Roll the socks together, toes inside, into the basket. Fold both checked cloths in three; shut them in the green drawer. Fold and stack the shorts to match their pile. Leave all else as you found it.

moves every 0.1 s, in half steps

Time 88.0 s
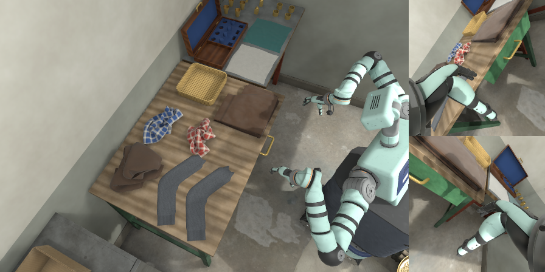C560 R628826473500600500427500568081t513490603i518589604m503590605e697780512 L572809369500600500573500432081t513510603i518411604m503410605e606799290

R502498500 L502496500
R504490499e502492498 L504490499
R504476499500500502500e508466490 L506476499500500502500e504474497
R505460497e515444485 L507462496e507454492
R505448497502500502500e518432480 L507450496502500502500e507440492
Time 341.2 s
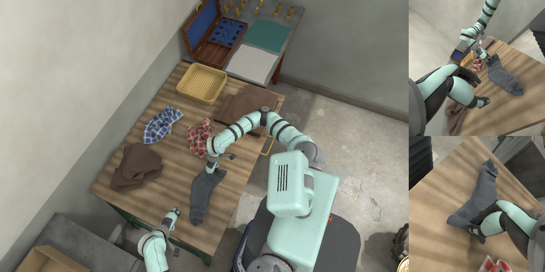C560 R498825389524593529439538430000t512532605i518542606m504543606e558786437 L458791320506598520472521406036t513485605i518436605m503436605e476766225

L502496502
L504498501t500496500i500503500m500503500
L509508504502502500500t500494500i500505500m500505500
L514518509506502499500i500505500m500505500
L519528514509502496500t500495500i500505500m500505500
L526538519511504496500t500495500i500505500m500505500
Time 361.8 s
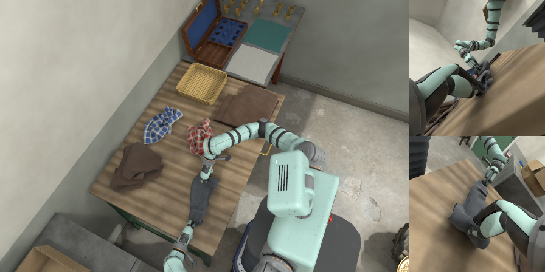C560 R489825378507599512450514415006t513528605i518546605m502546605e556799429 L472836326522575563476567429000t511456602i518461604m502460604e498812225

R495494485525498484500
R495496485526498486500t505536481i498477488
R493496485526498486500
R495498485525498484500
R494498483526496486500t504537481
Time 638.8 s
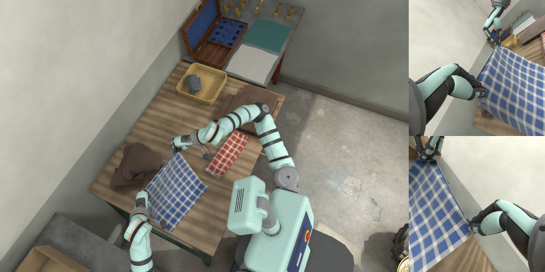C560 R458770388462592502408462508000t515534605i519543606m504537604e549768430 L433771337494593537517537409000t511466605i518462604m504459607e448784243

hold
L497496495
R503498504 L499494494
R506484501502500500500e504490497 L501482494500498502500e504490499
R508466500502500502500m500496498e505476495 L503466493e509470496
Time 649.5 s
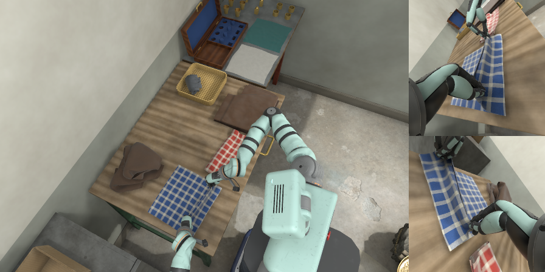C560 R493824370491600501400491503000t516539604i519546607m504530600e564777429 L468824323499600507512507401000t511466605i518463604m504459606e467785224

R473518518503522522500 L466516515515492503500e512536499
R473516518503520524500 L466516515513494503500
R473514518505518523500 L468514515513494503500
R475512516506518521500 L470512514513492503500
R477510515506516519500 L472510512513492501500
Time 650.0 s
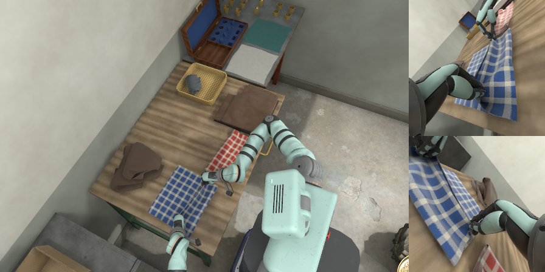C560 R484829374472596507406471521000t516538604i519546607m504529599e564788426 L459829328496598518518519403000t511466605i518463604m504459606e470792224

R482508512503514516500 L478508511509494502500
R488504509502510512500 L485504507507496503500
R495502505 L493500504
hold
R502496502500502502500
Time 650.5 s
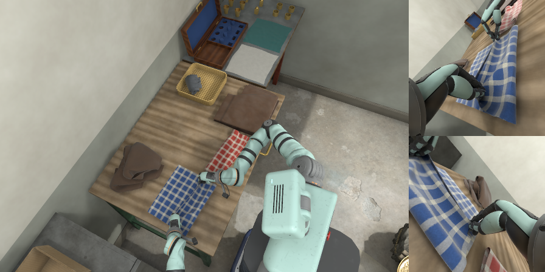C560 R481831376465593511411463526000t516538604i519546607m504529599e564793424 L455831330495597523520524405000t511466605i518463604m504459606e470795225

hold
hold
R500498502 L496496499502496502500
R498498502502500502500 L492496502502490502500
R496498503503500504500 L491496504502486500500
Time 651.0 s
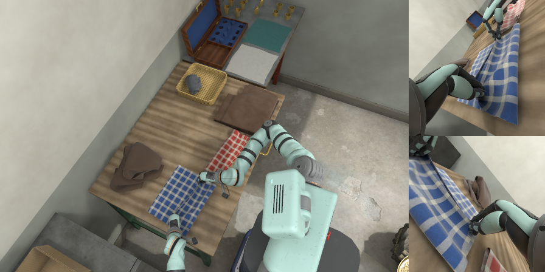C560 R480831377464593512411462527000t516538604i519546607m504529599e564794424 L454831330494597524523525406000t511466605i518463604m504459606e471796225

R496498503501500504500 L487496505502484502500
R496498503501500504500 L485496505502482502500
R497498505503500504500 L484498503504480501500i496519488
R499498504503500504500 L486498503504484501500
R500498502501500504500 L490496500502488502500
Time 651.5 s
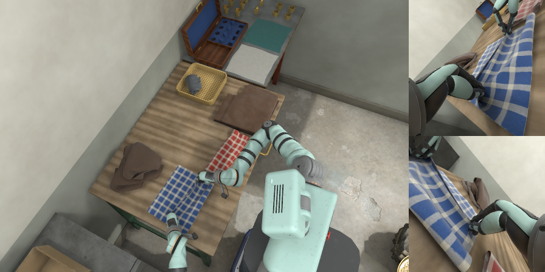C560 R479831377461591513413459526000t516538604i519546607m504529599e564794423 L450831332490596525536527411000t511466605i518463604m504459606e472800227

L496494499500492502500
Li496519488
hold
hold
R502496500500500500500 L502496500500500500500
hold
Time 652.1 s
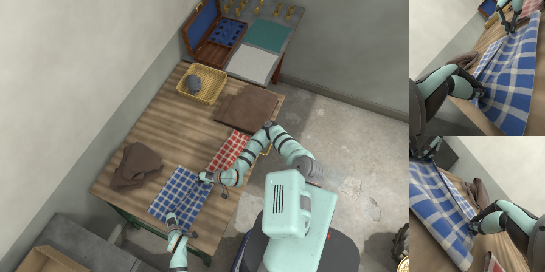C560 R479831377460591512413458526000t516538604i519546607m504529599e564795423 L450831333489596525538527412000t511466605i518463604m504459606e473801228

hold
hold
R502496500 L502496500500500500500
hold
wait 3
R503498504t500520488i497479490m500506502 L497496495500498500500t505475487i498512493m500507494
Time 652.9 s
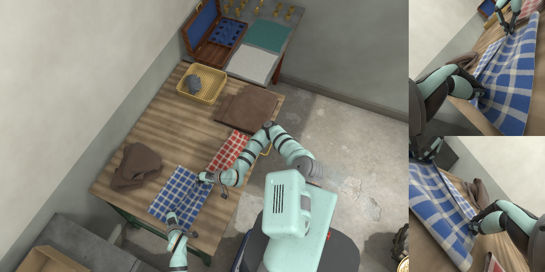C560 R479831377460591512413458526000t516538604i519546607m504529599e564795423 L450831333489596525538527411000t511466605i518463604m504459606e472801228

R503498505t498501497i499498498m499514504 L494496493500496500500t503494497i500496500m499492500
R503496505502502500500t497484501i499510499m499528507 Lt502512500i500482502m500482501
Rt497482501i499513499m499524505 L497496496500498502500t502515500i500480502m501487500
Rt497481501i499512498m500517502 Lt503516500i499481500m501488498
Rt499491500i500505499m500507500 Lt501508500i500492500m500495498
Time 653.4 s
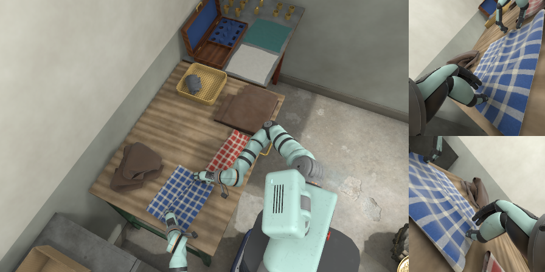C560 R479831378460591513413458526026t513520604i518560605m504558605e565795423 L449831332489596525539527412026t513480604i517441605m504442606e473801228

Rt500498500m500502500 Lt500502500i500498500m500498499
hold
L502496498
L500494498t500499500
hold
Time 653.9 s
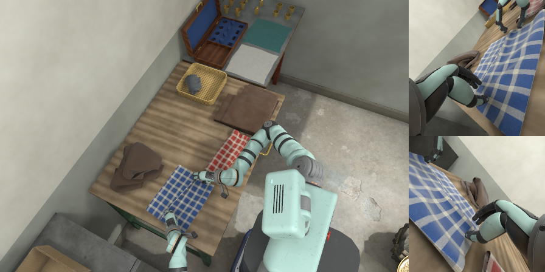C560 R479831378460591513413458526027t513520604i518559605m503559605e565795423 L449831332488596525539527412027t513480604i518441605m504441605e473801228

R502494500 L500494500
L500494500
L500494500
R500496500 L500496498
L500496498
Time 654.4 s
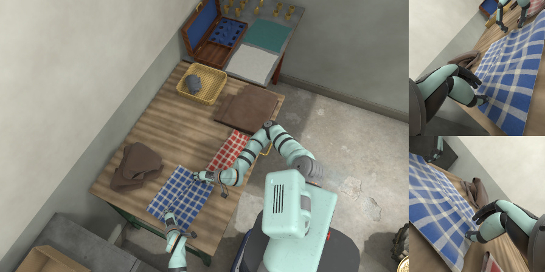C560 R479830378460591513413458526027t513520604i518559605m503559605e565794423 L448830332488596525539527412026t513480604i518441605m504441605e472800228

R502496498
hold
hold
R502482500499498496500 L502480498498500498500
R502468500498496490500 L499464494495500497500
R504460501495494485500 L498456492491500496500
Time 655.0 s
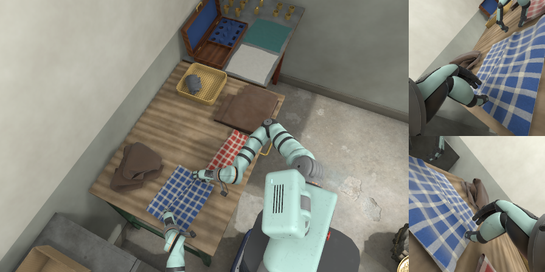C560 R479826378465593511411463525027t513520604i518559605m503558605e564792424 L448825331490597522540524411026t513480604i518441605m504441605e471797228

R506458501494492481500 L500454490489500496500
R510462500496484482500 L501462487491502496500
R514468499499478484500 L505472485491502496500
R516472499499476486500 L513476483493502497500
R520476496499476486500 L519480482493502497500
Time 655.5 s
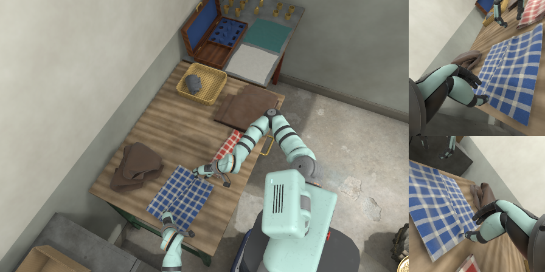C560 R482818377478598504403478509027t513520604i518559605m503558605e565779429 L449817327494599514539516409026t513480604i518441605m504441605e467788227

R523480495499476484500e513452512 L524484479491502496500
R525482495499476484500 L528486478491502498500
R525486495499478486500 L530488479493502497500
R525490495498480488500 L530492479493502497500
R523494495498484490500 L527494482495502497500
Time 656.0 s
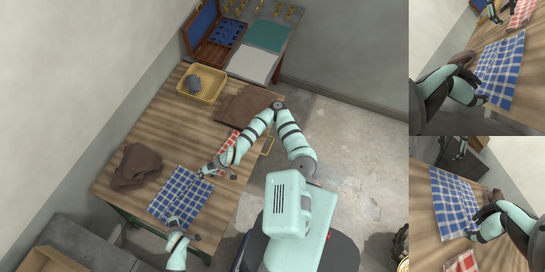C560 R489815376491600500401491488027t513520604i518559605m503558605e569768431 L457815321496600508538509408026t513480604i518441605m504441605e467783223

R518496496498488492500 L522496487
R510496498 L513498493498500498500
R504496499500498498500 L505498497
R502498500
hold
hold
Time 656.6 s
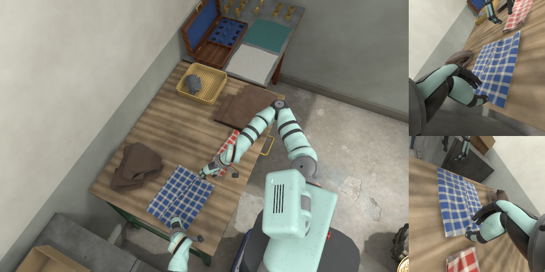C560 R491815376494600499401494484027t513520604i518559605m503558605e570766432 L459815320497600506538507408026t513480604i518441605m504441605e467782222

hold
R502498498500504500500t500498500i500502500m500503500 L502498500500496500500t500502500i500499500m500499500
R503500495502510500500 L504500501500490500500
R503504493502516500500m500502500 L504504501498484500500
R502508491500520498500 L506508501498480498500m500499500
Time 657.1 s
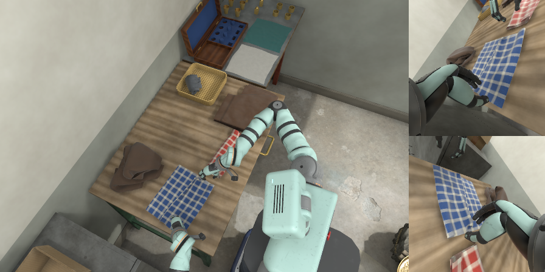C560 R491816375494600500400494493030t513518604i518561605m503561605e568767431 L459816320497600505546506411029t513482604i518440605m504440605e467783223

R502512491500524498500 L507510503498478498500
R502514489500524498500 L505512503498476498500
R502516489500524498500 L505516503498474498500
R502518491502526498500 L504518501498474498500
R500520492501526496500 L507520503498476498500
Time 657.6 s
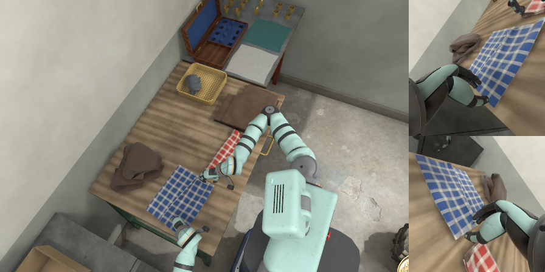C560 R491821373497600501402497517031t513518604i518561605m503561605e561772429 L460821321498600502566503425029t513482604i518440605m503440605e466786228

R500522492499524496500 L505522503498476500500
R500524492500524498500 L502524502498476500500
R500526492502526498500 L502526502498478498500
R500528492502524498500 L504528501498480498500
R501528494500520498500 L502528502500482498500
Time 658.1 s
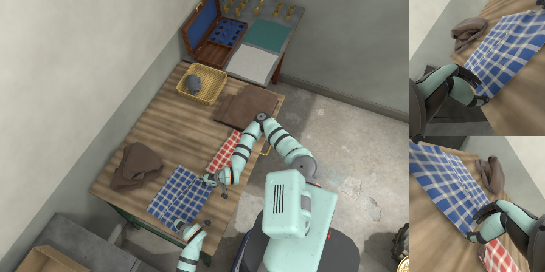C560 R491830371500600501408500540031t513518604i518561605m503561605e554779424 L461830322499600500580501441029t513482604i518440605m503440605e466792234

R501522496500516500500 L502522500500486498500
R501516496500512500500 L504516499498490500500
R501508496 L502508500
R502500500500502500500
hold
hold
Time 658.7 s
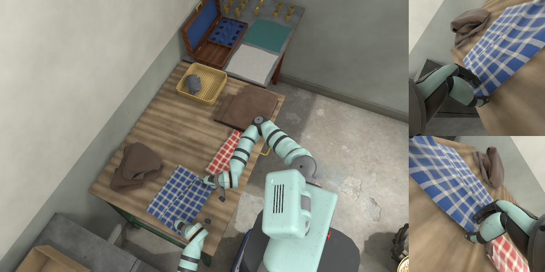C560 R491833370501600501412500547031t513518604i518561605m503561605e552782422 L461833322500600499584500446029t513482604i518440605m503440605e467795235

R500500498 L504498499502500502500
R500502498 L504502499503500504500
R502502498 L502504500503500504500
L502502500503500504500
hold
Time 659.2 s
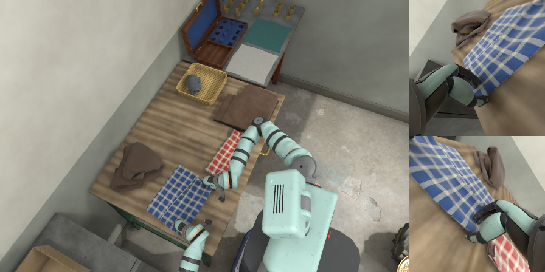C560 R491834370501600501412500547031t513518604i518561605m503561605e551783422 L461834322498600501584503446029t513482604i518440605m503440605e468796235

R502498498
hold
R502498500
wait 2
L502498500
R502498500 L502500500
R502500500 L502502500
